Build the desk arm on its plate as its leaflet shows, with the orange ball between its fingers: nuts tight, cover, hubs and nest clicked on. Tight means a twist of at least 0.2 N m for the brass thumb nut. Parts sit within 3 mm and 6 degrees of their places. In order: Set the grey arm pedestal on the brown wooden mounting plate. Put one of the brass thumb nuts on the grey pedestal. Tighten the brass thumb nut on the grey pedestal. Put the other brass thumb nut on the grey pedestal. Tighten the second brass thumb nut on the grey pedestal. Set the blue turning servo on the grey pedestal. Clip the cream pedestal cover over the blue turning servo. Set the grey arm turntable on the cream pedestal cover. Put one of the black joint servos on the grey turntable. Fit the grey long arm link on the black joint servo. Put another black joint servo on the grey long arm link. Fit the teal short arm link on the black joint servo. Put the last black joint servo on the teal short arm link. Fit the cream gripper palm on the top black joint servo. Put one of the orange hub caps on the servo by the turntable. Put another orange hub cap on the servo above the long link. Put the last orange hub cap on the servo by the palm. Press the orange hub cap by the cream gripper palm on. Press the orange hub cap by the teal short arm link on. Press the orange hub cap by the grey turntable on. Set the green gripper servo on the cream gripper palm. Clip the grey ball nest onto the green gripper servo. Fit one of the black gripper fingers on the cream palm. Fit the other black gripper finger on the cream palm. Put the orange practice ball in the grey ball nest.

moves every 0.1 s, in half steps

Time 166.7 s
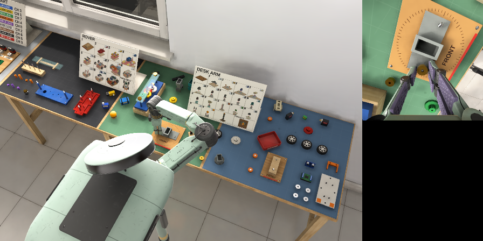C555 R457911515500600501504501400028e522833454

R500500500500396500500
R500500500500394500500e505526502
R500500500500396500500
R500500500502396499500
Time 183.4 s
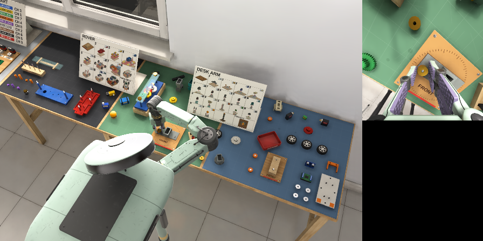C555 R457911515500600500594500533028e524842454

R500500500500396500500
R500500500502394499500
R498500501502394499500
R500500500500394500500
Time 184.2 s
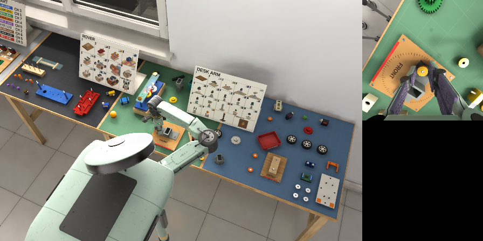C555 R457911515500600500465500594028e524848455

R500500500502392499500
R500500500500394500500
R500500500500396500500
R500500500500394500500
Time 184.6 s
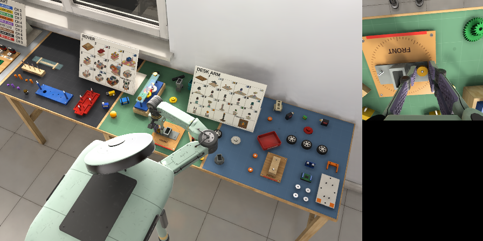C555 R457912515500600500408500539028e525849455

R500500500502396499500
R500500500502396499500
R500500500500396500500
R500500500500402500500
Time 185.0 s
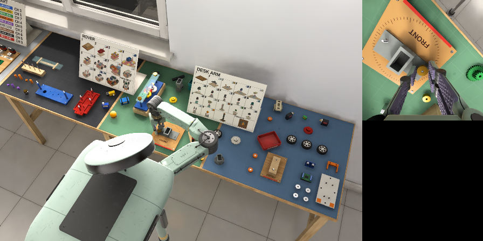C555 R457911516500600501407500463028e525850455

R500500500500438500500
R502500499499478498500
hold
hold
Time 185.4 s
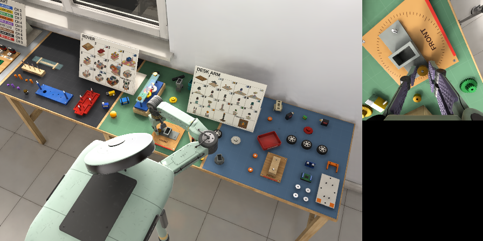C555 R458911515500600500416500446028e525850455

R500500500500502500486
hold
hold
hold
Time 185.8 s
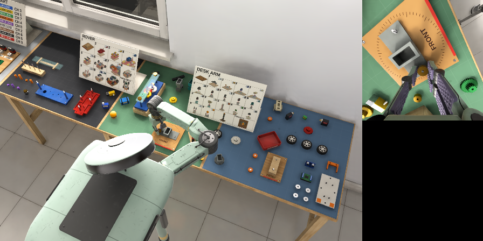C555 R458911515500600500415500447023e525850455

hold
hold
R499500498500506500500e500506500
R499500498500544500500e500504500
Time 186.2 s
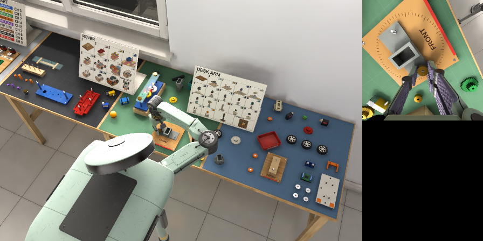C555 R458911515500600500412500452023e525851455

R500500500500584500500
R500500500501602502500
R500500500501604502500
R500500500500606500500
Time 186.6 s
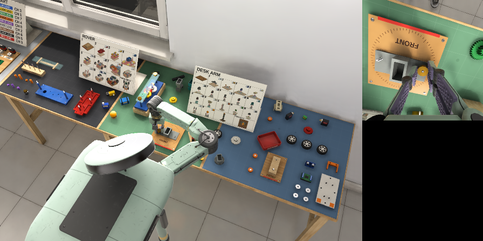C555 R458912515500600501403500525023e525849455

R500500500499606503500
R500500500499608503500e498498501
R500500500500604500500
R500500500500604500500
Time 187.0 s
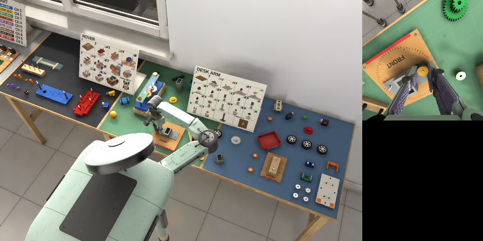C555 R458912515500600500450500587023e525848455

R500500500500606500500
R500500500500606500500e500496500
R500500500500606500500
R500500500500606500500
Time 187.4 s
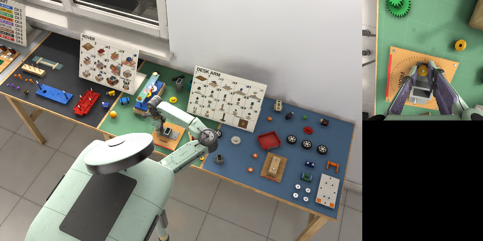C555 R457912515500600500528500596023e524846455

R500500500500606500500
R500500500500606500500
R502500499500606500500
R502500499500608500500
